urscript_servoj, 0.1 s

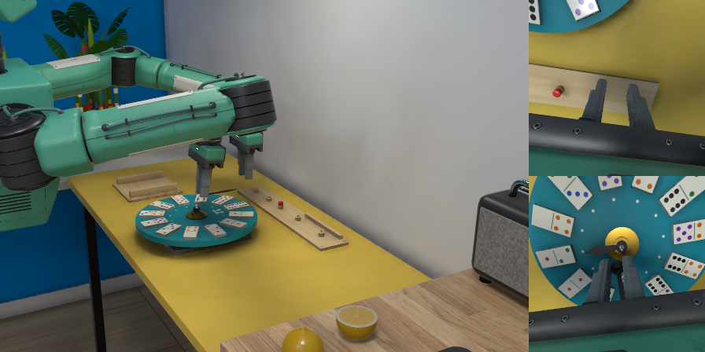R joints 101 19 -106 101 -75 77 -101, 508 -11 871, -14 0 -99, 1 100 0, 16. L joints 93 23 -101 76 95 -81 52, 689 115 850, -1 1 -100, 1 100 1, 27. Torso joints 541. Base. Camera -94 -1458 1461, 44 83 -33, 88 -47 0
servoj([1.7589, 0.3334, -1.8505, 1.7701, -1.3017, 1.3452, -1.7672]) # right
rq_move(219) # right
servoj([1.6270, 0.4025, -1.7714, 1.3246, 1.6631, -1.4208, 0.9021]) # left
rq_move(193) # left
set_torso([0.541])
set_base([0.000, 0.000, 0.0000])

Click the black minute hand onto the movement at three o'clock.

servoj([1.7454, 0.3105, -1.8653, 1.7783, -1.2996, 1.3308, -1.7631]) # right
rq_move(239) # right
servoj([1.6102, 0.2616, -1.7739, 1.1478, 1.6795, -1.4102, 0.8755]) # left
set_torso([0.543])
set_base([0.000, 0.000, -0.0001])
